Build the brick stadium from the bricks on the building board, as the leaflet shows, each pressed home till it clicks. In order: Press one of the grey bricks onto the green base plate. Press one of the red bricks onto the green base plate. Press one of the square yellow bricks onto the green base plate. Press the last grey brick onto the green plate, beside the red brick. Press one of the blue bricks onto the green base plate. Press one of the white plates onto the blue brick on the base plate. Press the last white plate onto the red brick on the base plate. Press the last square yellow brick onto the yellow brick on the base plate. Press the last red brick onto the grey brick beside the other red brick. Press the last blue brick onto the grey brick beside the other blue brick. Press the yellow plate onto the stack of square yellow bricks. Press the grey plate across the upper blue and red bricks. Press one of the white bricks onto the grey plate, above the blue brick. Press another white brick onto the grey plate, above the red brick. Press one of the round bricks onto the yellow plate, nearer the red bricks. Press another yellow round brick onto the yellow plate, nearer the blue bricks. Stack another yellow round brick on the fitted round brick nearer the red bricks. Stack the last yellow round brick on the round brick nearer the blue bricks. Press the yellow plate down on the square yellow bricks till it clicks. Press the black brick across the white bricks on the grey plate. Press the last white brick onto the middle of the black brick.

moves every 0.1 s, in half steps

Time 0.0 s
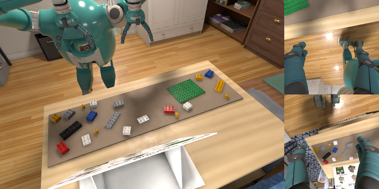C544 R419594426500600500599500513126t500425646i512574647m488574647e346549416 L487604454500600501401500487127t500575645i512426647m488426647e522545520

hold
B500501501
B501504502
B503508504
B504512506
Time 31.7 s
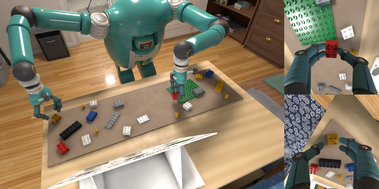C544 R389649373500600501547499588039t500471645i512528646m488528646e367565440 L535647398500600501524501403026t500521645i512479646m488479646e588594450

L541504558504462499500
L532510545502470499500
L520518525502484501500
L508522509502494501500
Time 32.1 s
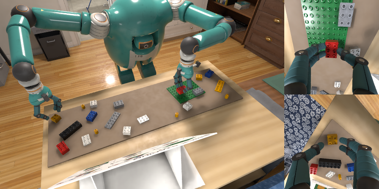C544 R389649373500600501547499588039t500471645i512528646m488528646e367565440 L542649408499600502545502411026t500521645i512479646m488479646e597596457

L501516502
hold
hold
L500500500
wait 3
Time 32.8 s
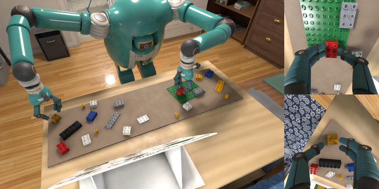C544 R389649373500600501547499588039t500471645i512528646m488528646e367565440 L543651409499600503545503411026t500521645i512479646m488479646e597597458

L500506500496500501500
L499512502492500500500
L499514502
L500510500
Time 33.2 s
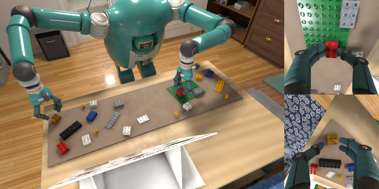C544 R389649373500600501547499588039t500471645i512528646m488528646e367565440 L542653409500600499545500411026t500521645i512479646m488479646e598598459

L500508500
hold
L500506500498500499500
L500508500
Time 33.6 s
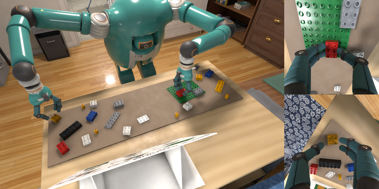C544 R389649373500600501547499588039t500471645i512528646m488528646e367565440 L542654409500600499545500411026t500521645i512479646m488479646e598599459

L502512501
L502518501
L500522500
L500524500
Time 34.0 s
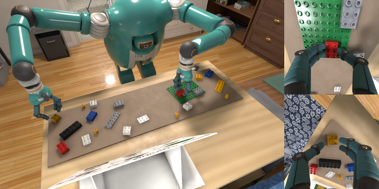C544 R389649373500600501547499588039t500471645i512528646m488528646e367565440 L542655409500600498545499411026t500521645i512479646m488479646e598600459

L502522501502500501500
L502524501
hold
L500520500
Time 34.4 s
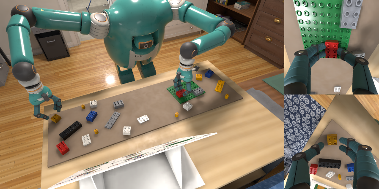C544 R389649373500600501547499588039t500471645i512528646m488528646e367565440 L542656409499600498545499411026t500521645i512479645m488479646e598600459

L500510500
L500502500
L500500500
hold
hold
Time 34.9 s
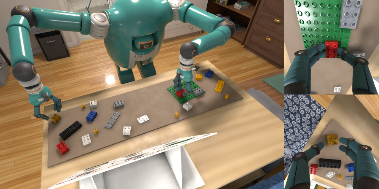C544 R389649373500600501547499588039t500471645i512528646m488528646e367565440 L542655409499600499545500411026t500521645i512479646m488479646e598600459

L500496500
L500494500
L501494498503500503500
L502498494507500506500
